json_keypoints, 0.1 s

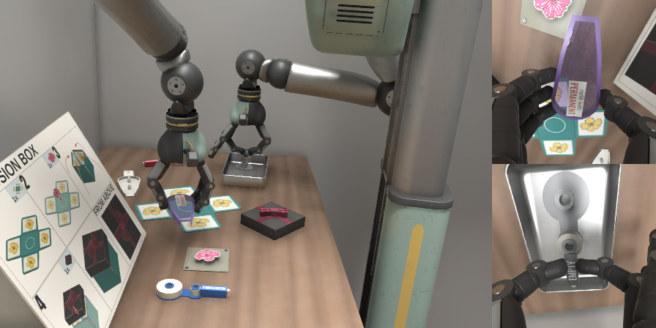R 268 -254 55, 0 0 -100, 100 9 0, 7, tips 0 -16 129, 23 87 141, 0 9 130, -23 87 141. L 332 124 79, -1 -1 -100, 92 40 -1, 48, tips 0 36 144, 23 -26 147, 0 -30 146, -23 -25 146. Base. Camera 84 1010 504, 13 -93 -35, -99 -16 6
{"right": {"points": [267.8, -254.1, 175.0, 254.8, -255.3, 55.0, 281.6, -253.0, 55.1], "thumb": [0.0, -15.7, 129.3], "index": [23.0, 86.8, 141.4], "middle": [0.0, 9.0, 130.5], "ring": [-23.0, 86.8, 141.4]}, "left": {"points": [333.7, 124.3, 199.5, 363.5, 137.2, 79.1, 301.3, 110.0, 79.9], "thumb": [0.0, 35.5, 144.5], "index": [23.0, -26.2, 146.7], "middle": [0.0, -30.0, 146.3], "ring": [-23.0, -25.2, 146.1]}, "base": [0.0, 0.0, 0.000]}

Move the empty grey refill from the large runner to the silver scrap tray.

{"right": {"points": [265.6, -261.3, 165.5, 256.1, -262.2, 45.5, 276.0, -260.6, 45.5], "thumb": [0.0, -8.7, 124.3], "index": [23.0, 86.7, 141.4], "middle": [0.0, -0.2, 125.2], "ring": [-23.0, 86.7, 141.4]}, "left": {"points": [333.6, 124.0, 199.3, 356.7, 134.0, 79.0, 307.9, 112.6, 79.6], "thumb": [0.0, 9.1, 136.7], "index": [23.0, -12.1, 143.2], "middle": [0.0, -15.5, 143.2], "ring": [-23.0, -11.5, 142.3]}, "base": [0.1, -0.1, -0.001]}
